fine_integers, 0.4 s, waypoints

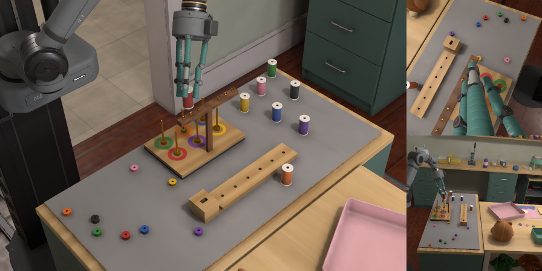R 475 236 241, 39 -48 -78, -43 -85 31, 33. Camera 1376 -485 1136, -56 48 -67, 66 75 -2
47478,23650,24132,25763,-4814,6936,3299

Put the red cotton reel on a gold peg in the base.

46131,20106,19428,25117,-6599,6383,2835
